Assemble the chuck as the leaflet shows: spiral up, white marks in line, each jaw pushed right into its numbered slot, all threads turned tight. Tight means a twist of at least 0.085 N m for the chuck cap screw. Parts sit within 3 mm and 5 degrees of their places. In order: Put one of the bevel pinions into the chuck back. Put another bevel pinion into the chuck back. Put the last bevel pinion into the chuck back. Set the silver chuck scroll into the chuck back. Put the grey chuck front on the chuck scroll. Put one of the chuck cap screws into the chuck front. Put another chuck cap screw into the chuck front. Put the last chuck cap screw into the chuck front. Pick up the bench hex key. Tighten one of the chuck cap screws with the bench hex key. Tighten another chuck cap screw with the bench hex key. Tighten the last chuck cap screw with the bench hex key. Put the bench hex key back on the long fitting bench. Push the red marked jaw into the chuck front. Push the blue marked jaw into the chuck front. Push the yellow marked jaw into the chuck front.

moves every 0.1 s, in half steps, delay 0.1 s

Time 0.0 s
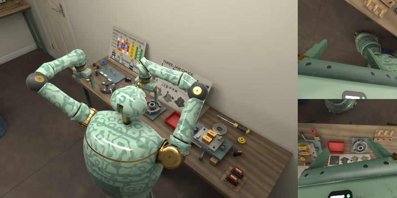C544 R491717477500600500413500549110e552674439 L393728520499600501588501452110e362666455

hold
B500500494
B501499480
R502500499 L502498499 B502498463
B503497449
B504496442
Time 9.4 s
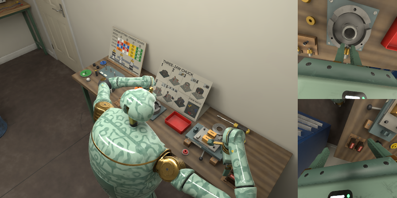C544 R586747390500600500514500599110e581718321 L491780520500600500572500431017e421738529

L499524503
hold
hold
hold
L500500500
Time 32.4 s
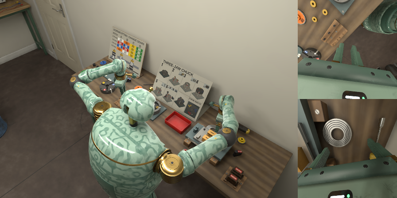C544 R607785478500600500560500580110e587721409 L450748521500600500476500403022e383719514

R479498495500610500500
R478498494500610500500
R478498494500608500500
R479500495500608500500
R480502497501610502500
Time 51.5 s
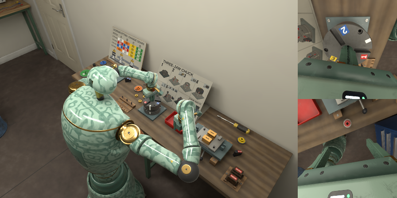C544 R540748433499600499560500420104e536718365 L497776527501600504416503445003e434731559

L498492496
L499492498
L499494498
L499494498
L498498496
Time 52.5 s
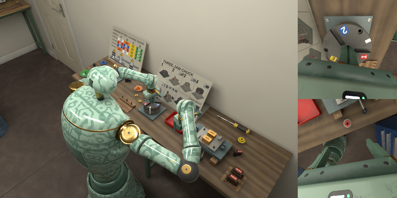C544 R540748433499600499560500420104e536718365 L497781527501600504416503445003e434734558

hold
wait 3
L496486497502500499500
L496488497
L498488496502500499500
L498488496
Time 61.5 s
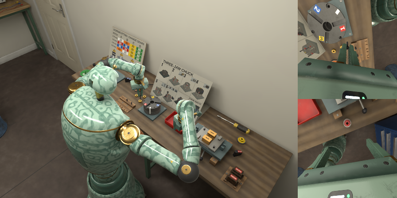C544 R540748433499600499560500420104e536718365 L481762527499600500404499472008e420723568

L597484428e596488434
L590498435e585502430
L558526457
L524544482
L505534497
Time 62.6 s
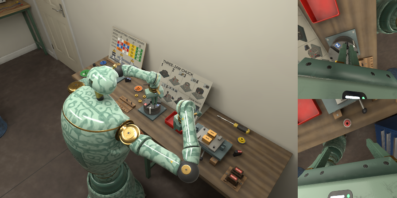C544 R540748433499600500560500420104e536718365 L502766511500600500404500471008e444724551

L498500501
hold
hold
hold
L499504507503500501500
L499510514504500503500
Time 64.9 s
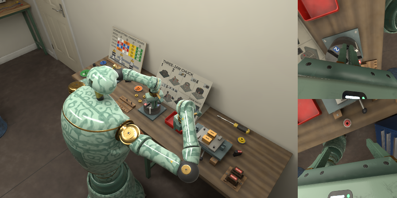C544 R540748433499600500560500420104e536718365 L502777514499600502404500471008e442732551

hold
L499500498
hold
L501498497
L502498499
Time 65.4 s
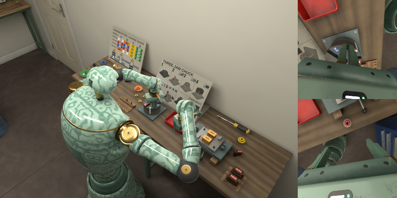C544 R540748433499600500560500420104e536718365 L501777514499600502404499471008e442732551

hold
L502500499
L502502499
hold
hold
L500500500
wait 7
L500500500500500500510
hold
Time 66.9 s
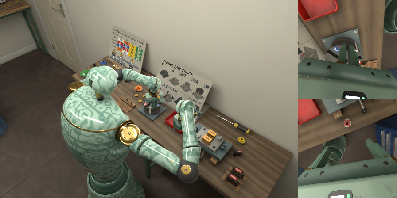C544 R540748433499600500560500420104e536718365 L501777514499600502404499471008e442732551

hold
hold
L497492499
L491466505500498500500
L478448514500490500500
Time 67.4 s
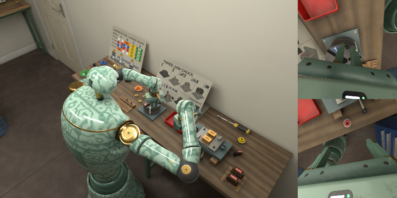C544 R540748433499600500560500420104e536718365 L501776514499600501404499471018e442732551

L441468537500466500500
L405498559500444500506
L390514570498434501500e391494571
L387518569498434501500e382500563
L389518568498436501500e374498553
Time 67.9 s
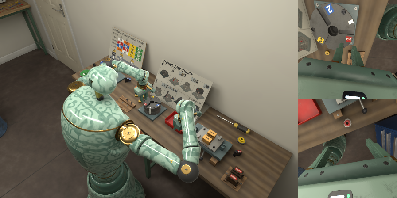C544 R540748433499600500560500420104e536718365 L481772527500600501425500434024e425724565

L390518570498436501500e367498541
L390520570498434501500e364500527
L399526562500440500500e371506514
L431538540500460500500e412518503
L468546520501482502500
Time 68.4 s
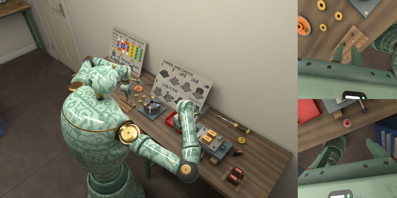C544 R540748433499600500560500420104e536718365 L453778545502600500473501404024e390725575

L490532508501494502500
L496510502
hold
hold
L501514502499500503500
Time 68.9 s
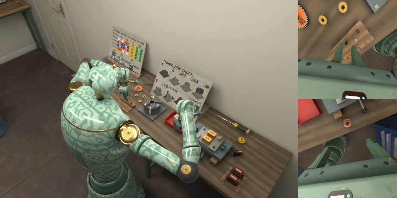C544 R540748433499600500560500420104e536718365 L450783546501600500477500403024e384728575

L503526505
L500530504
L498526501
L499516498
hold
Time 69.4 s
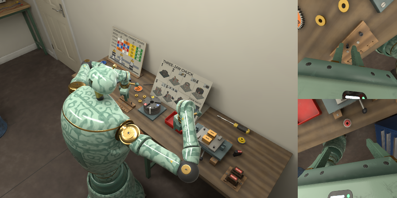C544 R540748433499600500560500420104e536718365 L450790547499600500477500403024e384732574

hold
L500500500500500500476
hold
hold
hold
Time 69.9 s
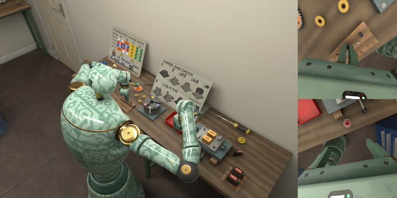C544 R540748433499600500560500420104e536718365 L451790547499600500477500403008e385732574

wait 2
L497468499
L502434499
L523412496
L549408489
L581428485
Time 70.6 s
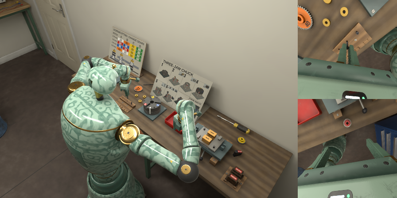C544 R540748433499600500560500420104e536718365 L454775546500600500478500403008e387724575

L604452482
L616464479
L618468478e610482467
L618470478e609490458
L620470477503500496500
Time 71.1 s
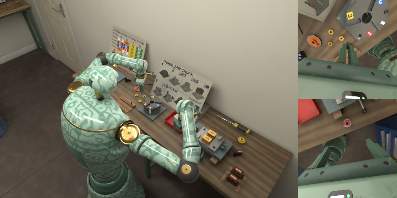C544 R540748433499600499560500420104e536718365 L483763541499600499478499403008e415714570

L618480478
L608496480
L568524487
L528544496
L505534502
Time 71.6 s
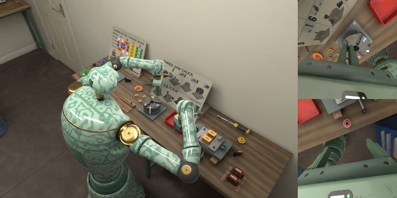C544 R540748433499600500560500420104e536718365 L509763536499600500477500403008e439714555

L500512500499500498500
hold
hold
L491506505
L485514506501500502500
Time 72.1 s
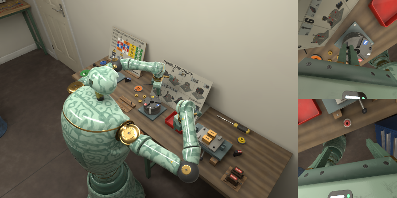C544 R540748433499600500560500420104e536718365 L508766536500600500478500403008e439717555

L490516503
L496514502
L500518500
L499518498
L499512498
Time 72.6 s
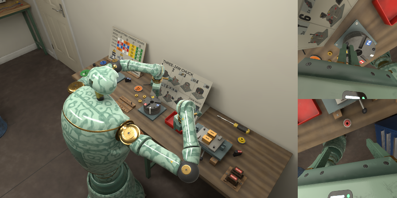C544 R540748433499600500560500420104e536718365 L507771537499600500478500403008e438720556

hold
hold
hold
L498512501
L500524500
L500524500
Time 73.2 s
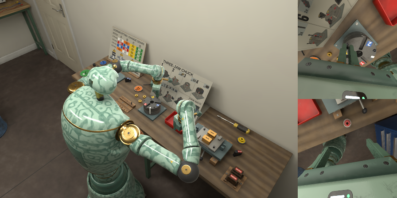C544 R540748433499600500560500420104e536718365 L507774537499600500477500403008e438722556

L500516500
L500508500
L500502500
L498502501
hold
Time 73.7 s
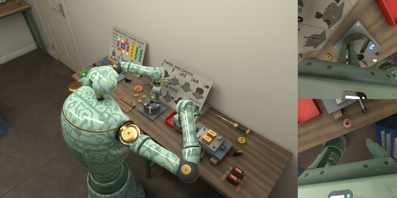C544 R540748433499600500560500420104e536718365 L507777537500600500478500403008e438724556

L497502499
hold
L499504498
hold
hold
L502504499
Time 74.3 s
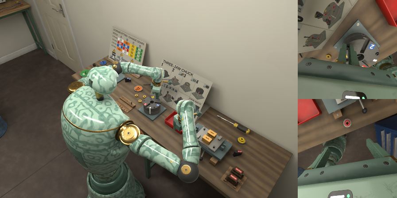C544 R540748433499600500560500420104e536718365 L507777537499600501478501403008e438724556

hold
L500506500
hold
hold
L500500500
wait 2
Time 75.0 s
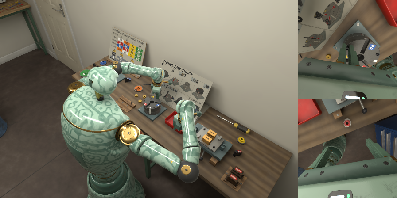C544 R540748433499600500560500420104e536718365 L507777537499600500478500403008e438724556

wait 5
L500500500500500500510
hold
hold
hold
L497492499
L493468499500504500500
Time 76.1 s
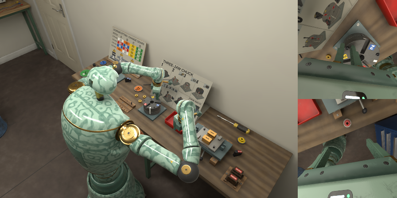C544 R540748433499600500560500420104e536718365 L507777537499600500478500403018e438724556

L479452500499518498500
L453466498499556498500
L430490502500590500506
L419506501500606500500
L416510501500608500500
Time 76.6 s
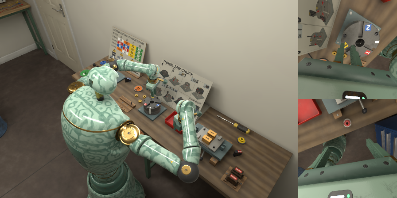C544 R540748433499600500560500420104e536718365 L498770537500600500442500419019e431722562

L413512500501608502500e436548528
L413512500501610502500e436550524
L413512500500610500500e434546520
L414512502501610502500e433542516
L420516500501608502500e436546508
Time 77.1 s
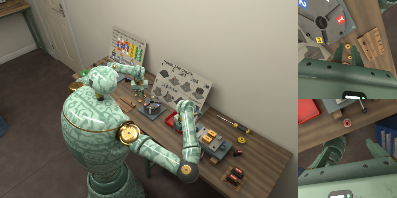C544 R540748433499600500560500420104e536718365 L473773538501600500402501518024e409737571

L431526499501596502500e443552500
L454542500501558502500
L477550499498520501500
L491532500
hold
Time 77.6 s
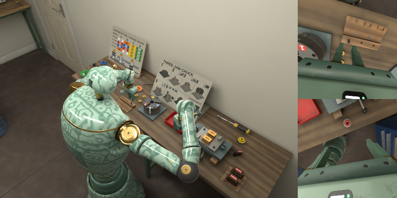C544 R540748433499600500560500420104e536718365 L460783538501600500427501568024e398749569

hold
hold
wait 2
L501500497
hold
hold
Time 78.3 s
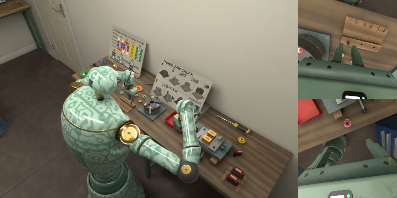C544 R540748433499600500560500420104e536718365 L460783538501600500427501568024e399749569

L498502501
L496512502
L495526503501502502500
L495530503
L498526501
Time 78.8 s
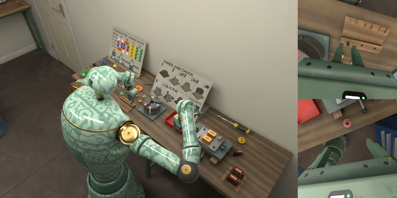C544 R540748433499600500560500420104e536718365 L459786538500600500427500568024e398751569

L500516500
hold
hold
L500500500500500500476
hold
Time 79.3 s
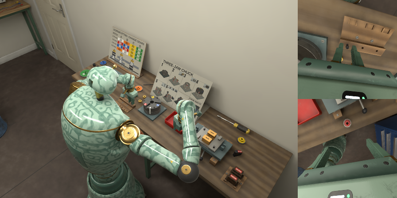C544 R540748433499600500560500420104e536718365 L459790538500600500427500569024e397754567

hold
hold
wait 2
L497472499
L501444497
L514422492e533438518
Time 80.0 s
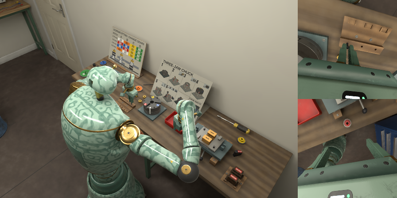C544 R540748433499600500560500420104e536718365 L459784538500600500427500569008e398749569

L533412484e553426514
L556418474e573416503
L575430466e586422490
L581444465
L577460465501498497500
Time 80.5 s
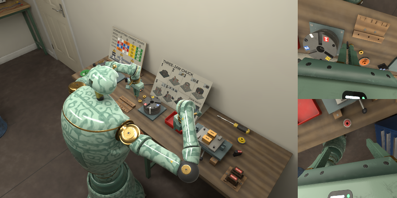C544 R540748433499600499560500420104e536718365 L473765532499600500427499569008e413732570

L551494477
L522526490499500498500
L504526498
hold
L499502498
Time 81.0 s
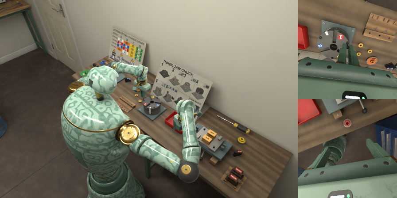C544 R540748433499600499560500420104e536718365 L483766528500600500427500568008e424730565

hold
L499502503
L505506509
L509512516
L506514511501500497500
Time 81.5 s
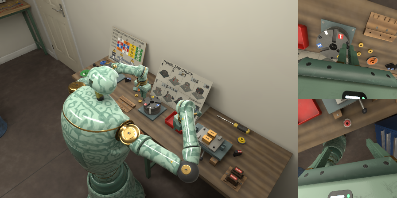C544 R540748433499600500560500420104e536718365 L484767530500600500427500568008e424732565

L502514504
L500518500
L499518498
L499512498
hold
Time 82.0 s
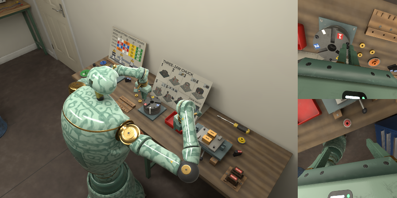C544 R540748433499600500560500420104e536718365 L484772530501600500427501568008e424736565

hold
hold
L500512500e500518496
L498524501
L498524501
L500518500
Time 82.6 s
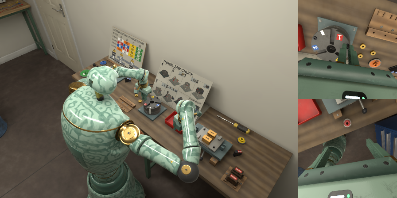C544 R540748433499600500560500420104e536718365 L484775530501600500427501568008e423741564

L500510500
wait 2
L497500499
hold
L498500496
hold
L500500496
hold
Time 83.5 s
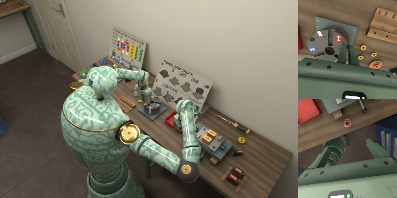C544 R540748433499600500560500420104e536718365 L484777530501600501427500568008e423741564

L501502497
hold
L499504498
hold
hold
L500500500500500500500
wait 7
L500500500500500500510
hold
hold
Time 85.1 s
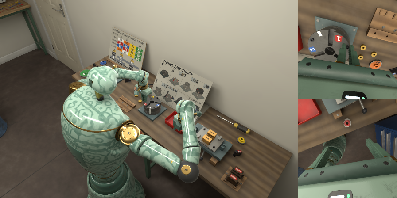C544 R540748433499600500560500420104e536718365 L484777531501600501427500568018e423742564

hold
L497492499
L499470503
L499456514500490500500
L500472546498452501500
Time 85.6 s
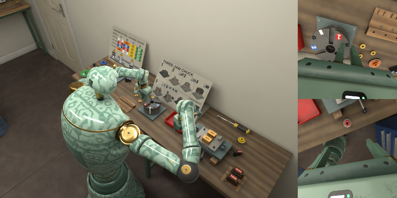C544 R540748433499600500560500420104e536718365 L484773531501600501426501567018e423739564

L503498576498418501504
L504512594500404500500e467490516
L504516598500400500500e471496514
L504518598500400500500e474494512
L503518601500402500500e482492508
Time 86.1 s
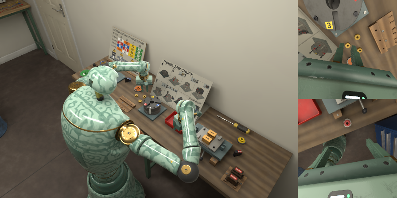C544 R540748433499600500560500420104e536718365 L485774556500600500401500484022e415733569

L502518599500402500500e489492504
L504518598500402500500e496494502
L504518598502402499500
L504518598502402499500
L506516597500402500500
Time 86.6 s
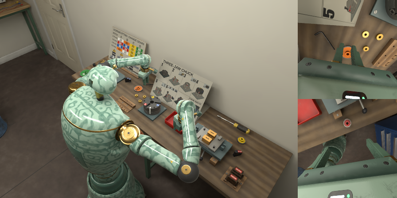C544 R540748433499600500560500420104e536718365 L486780584500600500455500411022e415730569

L505520588500412500500
L503528560502440499500
L501530531502468499500
L500520509
L500506500
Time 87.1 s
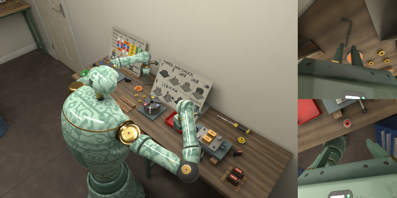C544 R540748433499600500560500420104e536718365 L486786598500600499503499400022e421731567

hold
L500498500502500499500
hold
hold
L498516496500502500500
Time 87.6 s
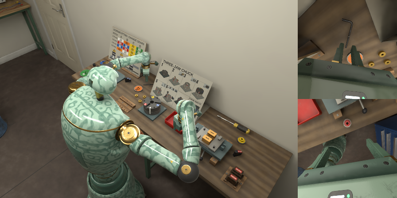C544 R540748433499600500560500420104e536718365 L486786598500600500503500400022e421731567

L495534496
L495544498500502500500
L497544499
L499538498
L499532498
